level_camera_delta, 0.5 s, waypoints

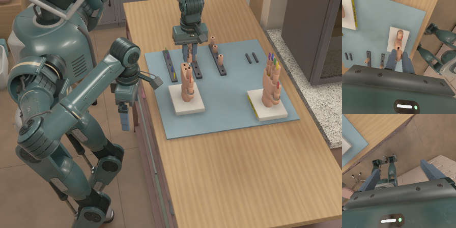R -117 996 1013, 0 100 0, -15 0 -99, 110. L 60 1087 1371, 0 100 0, -98 0 -20, 18. Base. Camera 2215, 0 70 71, 100 0 0

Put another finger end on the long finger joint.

R500500500500500501500 L501513502501500500482 B500500500
